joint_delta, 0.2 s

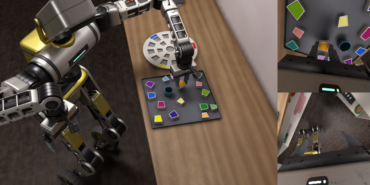R joints -4 113 35 127 -54 97 -132, 279 -291 292, 0 0 -100, 0 -100 0, 110. L joints 97 60 -112 103 -90 74 4, 432 298 50, 0 0 -100, -62 -79 0, 33. Torso joints 373. Base. Camera 779 -609 1172, -34 52 -78, 85 52 -3

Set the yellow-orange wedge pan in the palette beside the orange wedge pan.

L522542508527505528575496 B500500500
